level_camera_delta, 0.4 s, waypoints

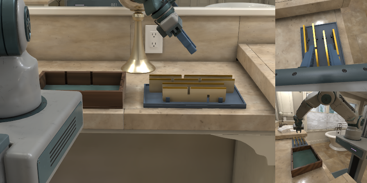R 161 301 1228, 64 77 -5, -9 1 -100, 30. Base. Camera 463, 0 34 94, 100 0 0

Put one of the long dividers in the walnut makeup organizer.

R512506520499492501500 B500500500
